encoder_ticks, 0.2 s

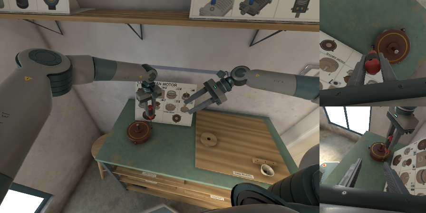R joints 87 80 -97 114 -48 51 -67, 512 -298 1150, 13 77 -62, 99 -17 0, 60. L joints 99 -5 -116 72 -72 68 86, 625 -118 1047, 0 1 -100, -25 97 1, 33. Torso joints 860. Base. Camera 135 -28 1588, 68 -21 -70, -29 -96 0
3042,2953,945,3340,1504,2625,1291,60,3174,1989,725,2868,1227,2821,3030,33,860,0,0,2048

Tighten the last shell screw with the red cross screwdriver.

3041,2953,945,3340,1504,2625,1291,60,3198,1976,685,2871,1268,2788,3426,23,860,0,0,2048
